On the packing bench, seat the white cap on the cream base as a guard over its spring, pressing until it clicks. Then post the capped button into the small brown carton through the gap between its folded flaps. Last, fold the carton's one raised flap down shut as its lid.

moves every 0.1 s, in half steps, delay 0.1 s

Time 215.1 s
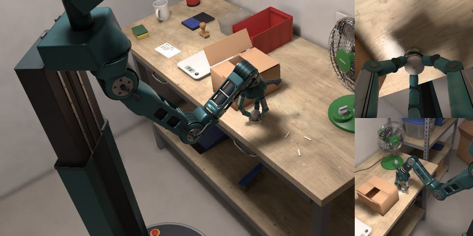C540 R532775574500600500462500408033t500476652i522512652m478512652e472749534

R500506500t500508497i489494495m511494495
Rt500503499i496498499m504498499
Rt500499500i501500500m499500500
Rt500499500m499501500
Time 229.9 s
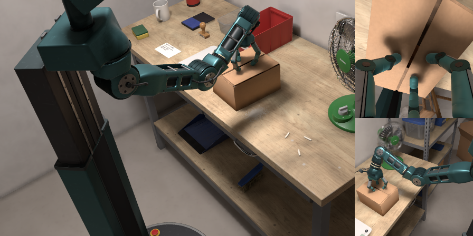C540 R528750619500600500538500408053t500465652i530517652m470517653e488718564

R500506500
hold
R500506500
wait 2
R501486498t500495500i506503500m494504500
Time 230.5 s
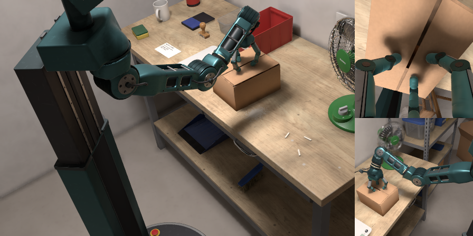C540 R528750619500600500538500408053t500465652i530517652m470517652e488718564

R503464497t500489500i512507500m488507500
R504440495t500490500i510506500m490506500
R503428492i506503500m494503500
R503424492m499501500
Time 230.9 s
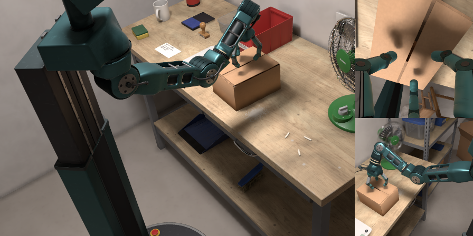C540 R528741618500600500538500408074t500455652i539523652m461523653e490715564

R502430494
R501442496
R501456496
R501474496
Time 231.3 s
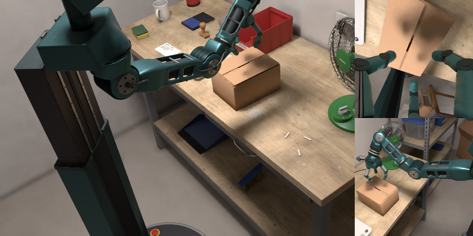C540 R529727617500600500538500408075t500454652i540523652m460523653e493707566

hold
hold
hold
hold
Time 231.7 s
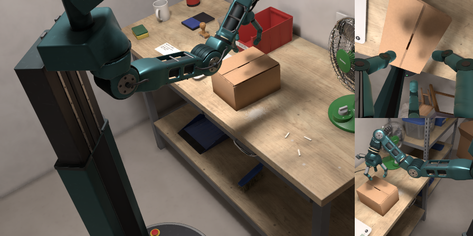C540 R529725617500600500538500408075t500454652i540523652m460523653e494705566

hold
R500500500
hold
hold
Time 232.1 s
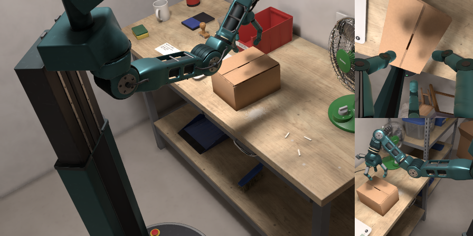C540 R529725617500600500538500408075t500454652i540523652m460523653e494705566

hold
hold
hold
hold
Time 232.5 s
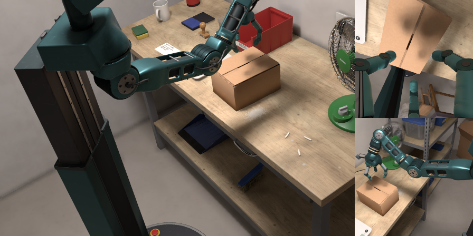C540 R529725617500600500538500408075t500454652i540523652m460523653e494705566

done
